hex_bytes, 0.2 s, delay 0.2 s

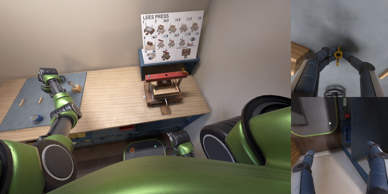R 197 821 61, -4 97 24, -15 -25 96, 126, tips 0 -75 146, 12 74 147, -12 74 147. L -680 699 408, 0 100 0, -86 0 -51, 12, tips 0 14 145, 12 -15 146, -12 -14 146. Base. Head -9 60. Camera 1535, 0 87 50, 100 0 0

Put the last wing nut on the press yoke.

80183C6FC8008008000008008008008008008008008008008028036EF800800800FFF800800800800800800800800800800800800800800
